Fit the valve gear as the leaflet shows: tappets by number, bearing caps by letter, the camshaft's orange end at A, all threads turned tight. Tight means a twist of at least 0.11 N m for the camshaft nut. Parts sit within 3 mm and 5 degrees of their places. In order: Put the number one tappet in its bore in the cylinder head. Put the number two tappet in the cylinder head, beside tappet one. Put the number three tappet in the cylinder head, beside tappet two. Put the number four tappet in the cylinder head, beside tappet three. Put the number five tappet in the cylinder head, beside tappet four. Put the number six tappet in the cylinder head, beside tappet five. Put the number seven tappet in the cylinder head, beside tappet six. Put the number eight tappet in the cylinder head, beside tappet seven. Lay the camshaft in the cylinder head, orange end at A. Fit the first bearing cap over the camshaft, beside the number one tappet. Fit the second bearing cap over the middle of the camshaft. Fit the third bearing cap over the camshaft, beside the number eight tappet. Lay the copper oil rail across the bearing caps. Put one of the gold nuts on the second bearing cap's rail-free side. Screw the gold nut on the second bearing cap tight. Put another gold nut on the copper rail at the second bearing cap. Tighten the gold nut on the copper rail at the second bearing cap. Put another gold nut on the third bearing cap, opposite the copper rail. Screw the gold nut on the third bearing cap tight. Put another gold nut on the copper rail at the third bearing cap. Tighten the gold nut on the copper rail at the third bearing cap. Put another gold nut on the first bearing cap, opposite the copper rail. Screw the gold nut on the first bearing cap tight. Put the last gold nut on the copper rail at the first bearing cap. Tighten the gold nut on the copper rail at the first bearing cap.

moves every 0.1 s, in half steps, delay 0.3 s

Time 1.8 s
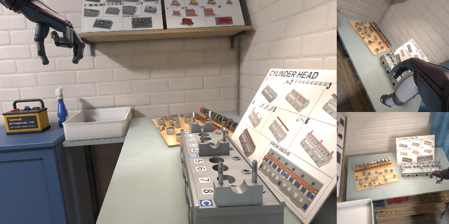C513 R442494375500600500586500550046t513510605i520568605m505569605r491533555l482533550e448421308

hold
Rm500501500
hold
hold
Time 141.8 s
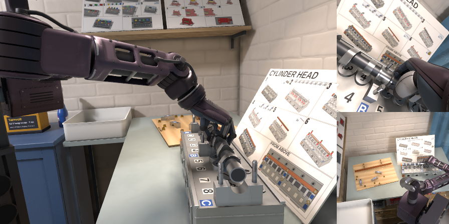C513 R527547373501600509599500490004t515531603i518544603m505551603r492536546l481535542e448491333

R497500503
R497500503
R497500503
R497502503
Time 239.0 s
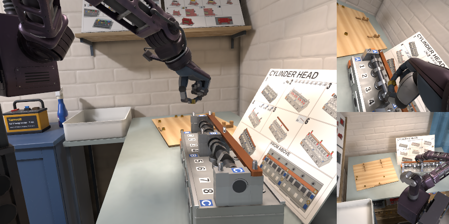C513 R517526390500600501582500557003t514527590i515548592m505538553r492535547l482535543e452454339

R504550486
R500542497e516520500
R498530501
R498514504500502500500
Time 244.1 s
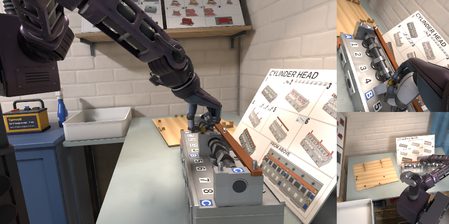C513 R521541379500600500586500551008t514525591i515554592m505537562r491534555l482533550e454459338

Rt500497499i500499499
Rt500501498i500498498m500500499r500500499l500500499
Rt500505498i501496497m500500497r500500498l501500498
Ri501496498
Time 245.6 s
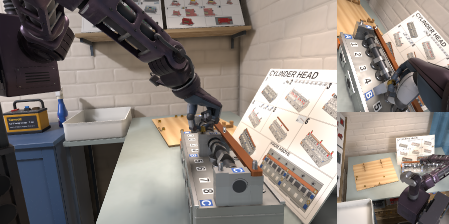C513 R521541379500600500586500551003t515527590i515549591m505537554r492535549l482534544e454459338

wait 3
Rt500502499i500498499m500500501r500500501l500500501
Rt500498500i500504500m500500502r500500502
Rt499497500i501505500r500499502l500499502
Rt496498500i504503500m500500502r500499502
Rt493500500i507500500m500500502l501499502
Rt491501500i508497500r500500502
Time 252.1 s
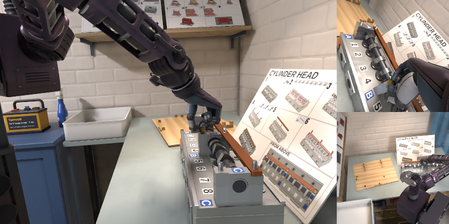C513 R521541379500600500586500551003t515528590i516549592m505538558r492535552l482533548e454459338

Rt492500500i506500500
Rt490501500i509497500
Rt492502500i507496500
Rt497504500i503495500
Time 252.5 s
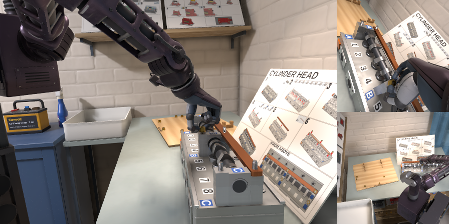C513 R521541379500600500586500551009t514525590i517554591m505538558r492535552l482533548e454459338

Rt502507499i498493498
Rt505508498i495492497
Rt506506499
hold
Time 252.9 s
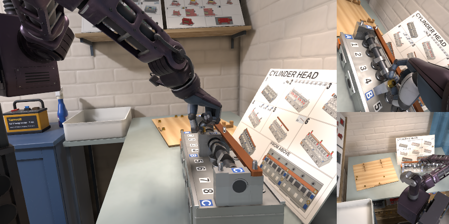C513 R521541379500600500586500551003t506528590i524549591m505538558r492535552l482533548e454459338

Rt506505498i497495498
Rt506505497i496495497
Rt506505497
Rt506505497i496495497
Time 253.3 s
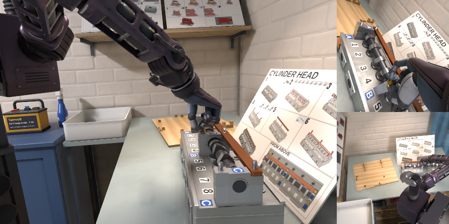C513 R520541379500600500586500551001t508529591i522547591m505538558r492535552l482533548e454459338

Rt506506497i497495497
Ri497494497
Rt504507497i498494497
Rt501500500i498501500
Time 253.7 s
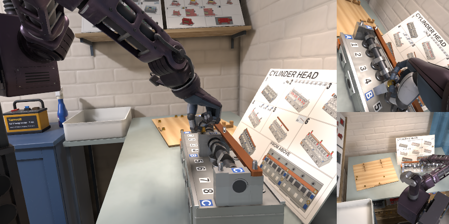C513 R521541379500600500586500551003t512527590i519549592m505538558r492535552l482533548e454459338

Rt501498499i499504499
Rt501497499i500505499
Rt499498499i502503499
Rt494499500i505501500
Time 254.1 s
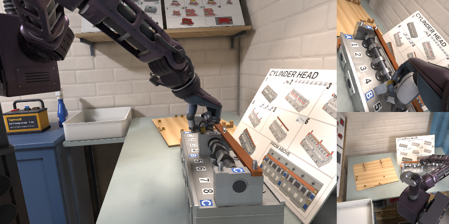C513 R521541379500600500586500551004t515527590i515550592m505538558r492535552l482533548e454459338

Rt490501500i508498500
Rt490502500i508497500
Rt495503500i505496500
Rt501505499i500494499
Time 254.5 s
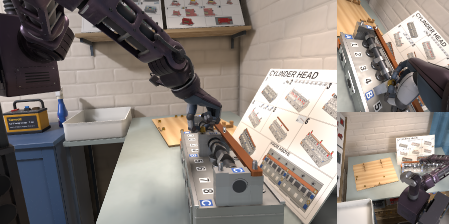C513 R521541379500600500586500551008t512525589i518553591m505538558r492535552l482533548e454459338

Rt505508499i496492498
Rt505508499i495492498
Rt505505499
Rt505505498i496495498
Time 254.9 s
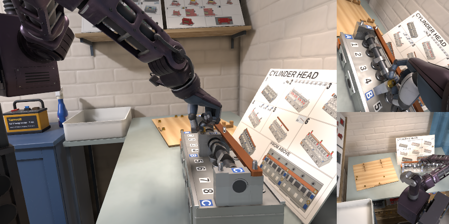C513 R521541379500600500586500551002t506529589i524548590m505538558r492535552l482533548e454459338

R500502503t506505497
Rt506505497i496496497
Rt507506497
Rt507506497i497495497
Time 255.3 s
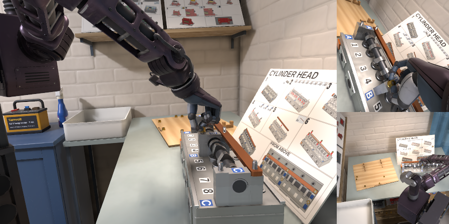C513 R521541379500600500586500551001t508529591i521547592m505538558r492535552l482533548e454459338

Ri498494497
Ri498494497
Rt503507497
Rt502499499i499502499
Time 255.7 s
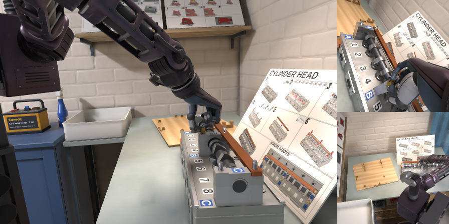C513 R521541379500600500586500551003t513528590i518549592m505538558r492535552l482533548e454459338

Rt501497499i499505499
Ri500505500
Rt496498500i504503500
Rt492500500i508499500
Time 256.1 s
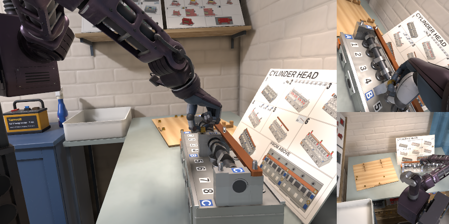C513 R521542379500600500586500551004t516527590i515550591m505538558r492535552l482533548e454459338

Rt489501501i509497500
Rt492503500i505496500
Rt498504499i501495499
Rt503507499i497493498
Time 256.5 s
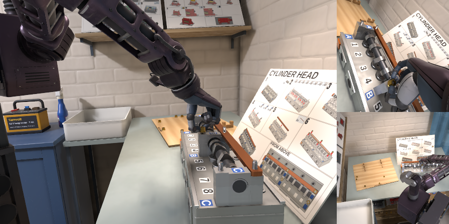C513 R521542379500600500586500551008t511525589i521553591m505538558r492535552l482533548e454459338

Rt506508498i496492497
Rt506506499
Ri497495498
Rt506505498i496495498
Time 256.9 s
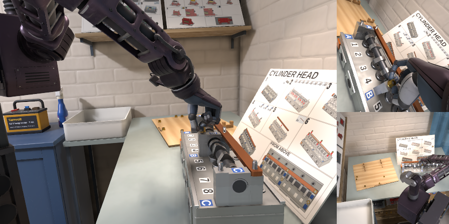C513 R521542379500600500586500551001t507529589i523547590m505538558r492535552l482533548e454459338

Rt506505497
Rt507505497i496495497
Rt507505497i496495497
Rt507506497
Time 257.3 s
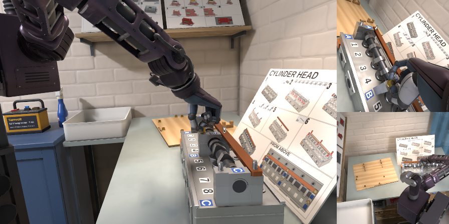C513 R521541379500600500586500551001t508529590i522548592m505538558r492535552l482533548e454459338

Ri497494497
Rt504506497
Rt502499499i499501499
Rt502498499i500504499
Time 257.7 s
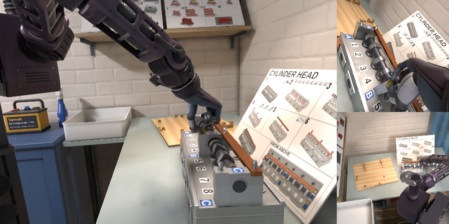C513 R521541379500600500586500551003t514528590i517549592m505538558r492535552l482533548e454459338

Rt501497500i500505500
Rt498498500i502503500
Rt493499500i506501500
Rt490501500i509498500
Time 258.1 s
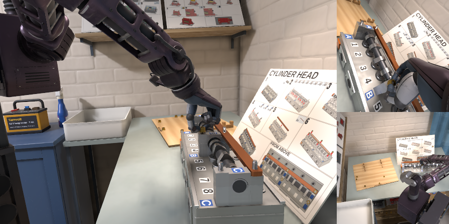C513 R521542379500600500586500551006t516526589i515551591m505538558r492535552l482533548e454459338

Rt490502500i507497500
Rt495503500i503495499
Rt501506499i498493498
Rt505508498i495491497
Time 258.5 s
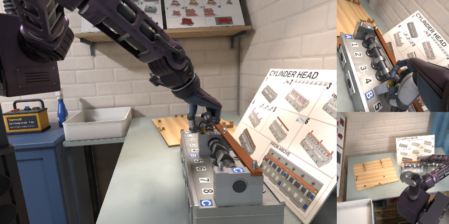C513 R521542379500600500586500551007t509525590i522553592m505538558r492535552l482533548e454459338

Rt507507499
Rt506505499
hold
Rt506505497i497495497
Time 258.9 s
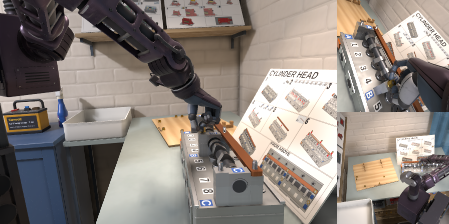C513 R521541379500600500586500551000t506529590i522547591m505538558r492535552l482533548e454459338

Rt506505497i496495497
Rt507505497i496495497
Rt507506497
Ri498494497
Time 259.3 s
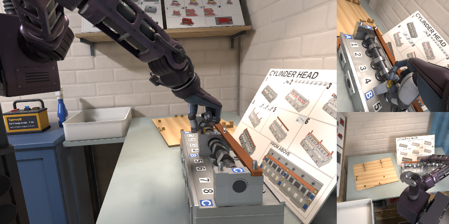C513 R521541379500600500586500551002t509528590i521548592m505538558r492535552l482533548e454459338

Rt505506497
Rt502500500i498500500
Rt501498499i498503499
Rt501497499i498505499
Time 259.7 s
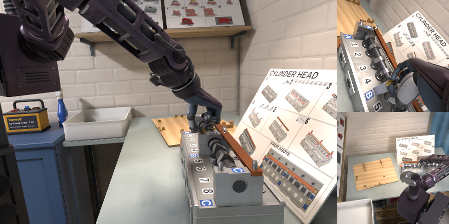C513 R521541379500600500586500551003t514528590i517549592m505538558r492535552l482533548e454459338

Rt500498499i501504499
R500500503t496499500i505502500
Rt491500500i508499500
Rt490502500i509497500
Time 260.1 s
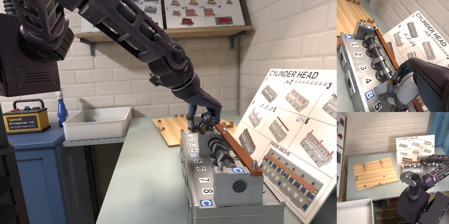C513 R521542379500600500586500551007t516525589i515552591m505538558r492535552l482533548e454459338

Rt493503500i505496500
Rt499505500i500494500
Rt504507499i496492498
Rt506508498i495492497
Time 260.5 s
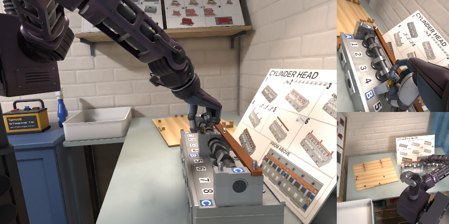C513 R521542379500600500586500551006t507526589i524552591m505538558r492535552l482533548e454459338

Rt506505499
hold
Rt506505498i496495497
Rt506505497
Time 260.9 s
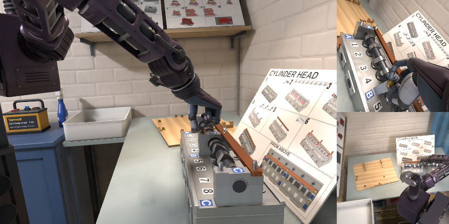C513 R521542379500600500586500551000t507529590i523547591m505538558r492535552l482533548e454459338

Rt506505497i496495497
Rt506506497i496494497
Rt506506497i497494497
hold
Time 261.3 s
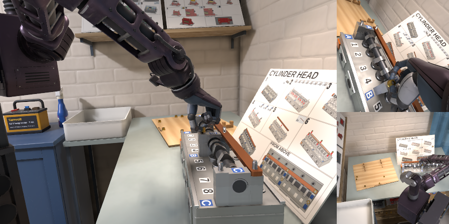C513 R521541379500600500586500551003t510528591i520548592m505538558r492535552l482533548e454459338

Ri500494497
Rt501499499i499502499
Rt501497499i499505499
Rt500497499
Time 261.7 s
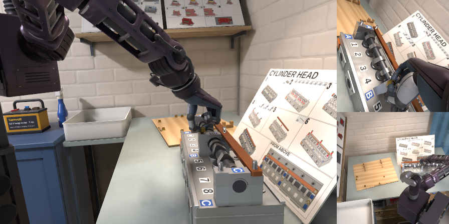C513 R521542379500600500586500551003t515527590i516549592m505538558r492535552l482533548e454459338

Rt497498500i503503500
Rt493500500i507500500
Rt490501500i509497500
Rt492503500i507496500
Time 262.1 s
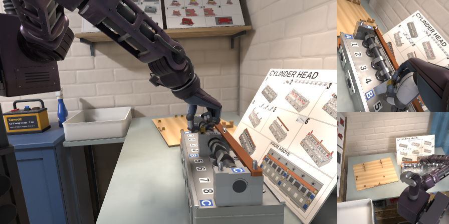C513 R521542379500600500586500551008t516525589i515553591m505538558r492535552l482533548e454459338

Rt496504500i502495500
Rt502506499i498493498
Rt505508498i495492497
Rt506506499
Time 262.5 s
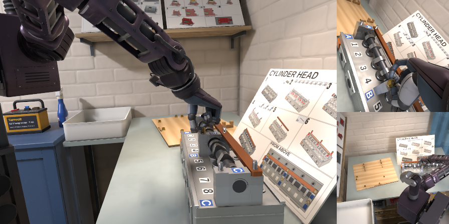C513 R521542379500600500586500551005t506526589i524551591m505538558r492535552l482533548e454459338

hold
Rt506505498
Rt506505497i496495497
R498502504t507505497
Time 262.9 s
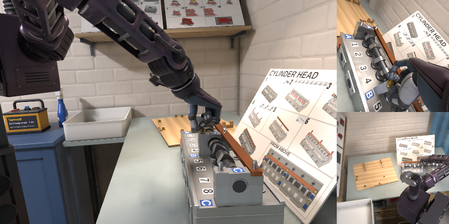C513 R521541379500600500586500551001t507529590i522547591m505538558r492535552l482533548e454459338

Rt507505497i496495497
Rt506506497i497494497
Rt505506497
Rt504506497
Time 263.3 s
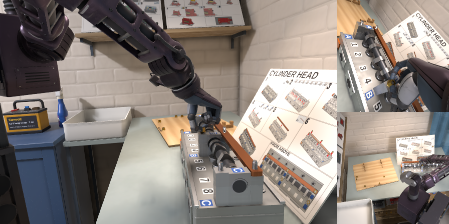C513 R521542379500600500586500551003t511528590i519549592m505538558r492535552l482533548e454459338

Rt502499500i499500500
Rt502498500i499503500
Rt501497500i498505500
Rt499498499i501504499
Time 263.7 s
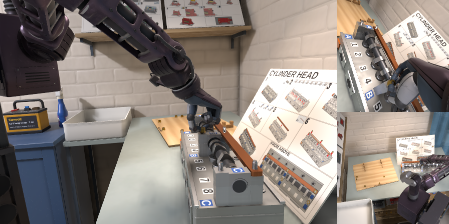C513 R521542379500600500586500551003t515528590i516549592m505538558r492535552l482533548e454459338

Rt494499500i505501500
Rt491501500i509498500
Rt490502500i508497500
Rt494503500i504496500
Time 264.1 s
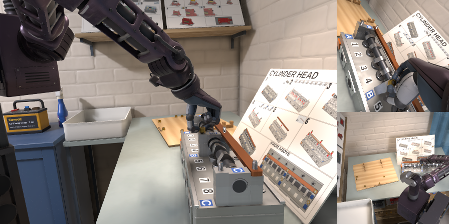C513 R520542379500600500586500551008t515525589i516554591m505538558r492535552l482533548e454459338

Rt500505499i499494498
Rt505508499i496492498
Rt506508498i496492497
Rt506505499i497495498
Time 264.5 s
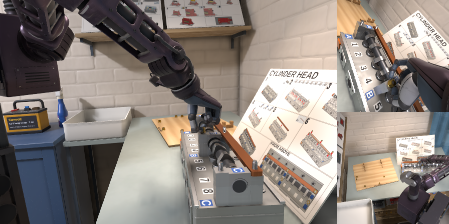C513 R521542379500600500586500551004t505527590i524550592m505538558r492535552l482533548e454459338

Ri496495497
Rt506504498
Rt506505497i496495497
Rt506505497i496495497
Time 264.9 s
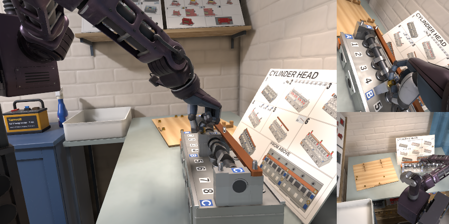C513 R520542379500600500586500551000t508529590i523547591m505538558r492535552l482533548e454459338

Rt506506497
Rt505506497i497494497
Rt505506497
Ri499494497
